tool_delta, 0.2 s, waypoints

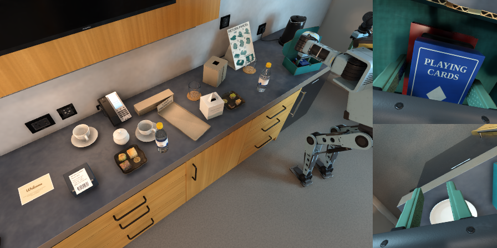R 1197 903 1483, 0 100 -1, -94 0 -33, 36. L 891 1062 1500, 1 100 0, -95 1 -32, 79. Base. Camera 1082, 0 76 65, 100 0 0

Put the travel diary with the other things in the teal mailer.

R500500500 L500500502500500500489 B500500500
